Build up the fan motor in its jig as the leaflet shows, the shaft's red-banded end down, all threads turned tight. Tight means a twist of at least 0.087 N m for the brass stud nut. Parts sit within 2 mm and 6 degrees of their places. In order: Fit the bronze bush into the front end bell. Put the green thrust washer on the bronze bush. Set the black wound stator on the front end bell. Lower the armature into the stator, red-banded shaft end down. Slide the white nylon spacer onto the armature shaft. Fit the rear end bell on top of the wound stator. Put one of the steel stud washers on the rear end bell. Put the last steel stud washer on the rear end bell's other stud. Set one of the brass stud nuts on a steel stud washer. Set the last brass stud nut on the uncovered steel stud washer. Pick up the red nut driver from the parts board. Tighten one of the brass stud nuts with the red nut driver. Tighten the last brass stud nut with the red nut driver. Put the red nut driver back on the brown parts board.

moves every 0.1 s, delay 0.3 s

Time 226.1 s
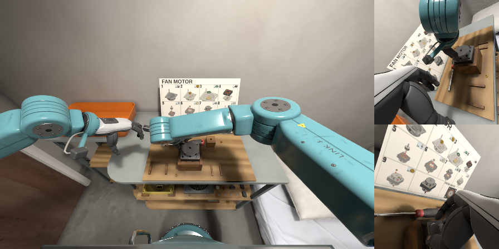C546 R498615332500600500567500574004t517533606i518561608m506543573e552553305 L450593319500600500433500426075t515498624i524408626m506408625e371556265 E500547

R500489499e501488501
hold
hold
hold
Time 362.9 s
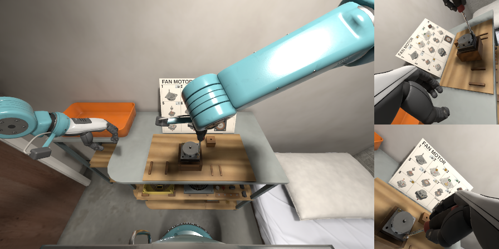C546 R513580317503600496533503594017t513529624i524561625m506562624e571502296 L430594320500600499433500426031t515476624i524430625m506430625e364538250 E500547

R501503500500553500500
R501503499500553499500t507514496m501494498
R501503499499553498500
R501502499499553499500
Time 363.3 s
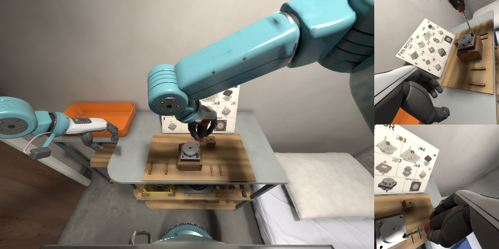C546 R513580316500600495590502544017t511529624i524560625m506562624e556506299 L430594320500600500433500426031t515476624i524430625m506430625e364538250 E500547

R499501501502544500500t510515496i498496499m499495498
R500499500500485500500
Rt511517496i499496499m499493498
hold
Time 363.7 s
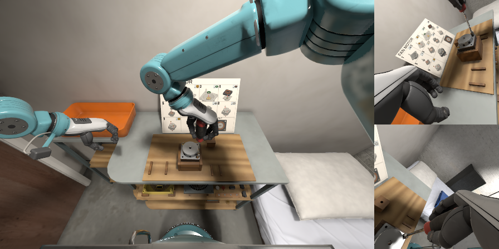C546 R513580316498600495595501469017t509528623i524559624m507561624e543500293 L430594320500600500433500426031t515476624i524430625m506430625e364538250 E500547

Rt501514496i499494498
hold
R500500500500504500500e503504504
R500500500500516500500e509512513
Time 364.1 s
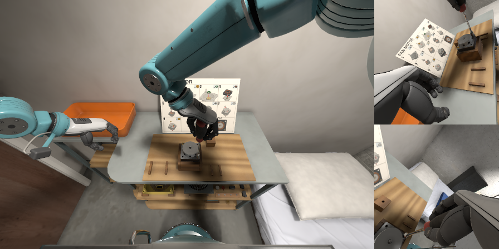C546 R513580316498600495598501482015t518530624i524560625m506561624e537494288 L430594320500600500433500426031t515476624i524430625m506430625e364538250 E500547

R501501500499527500500e501509508
R502501500499532499500e485500494
R500500500500528499500i499496499m500492496e479496487
R500500500500516500500
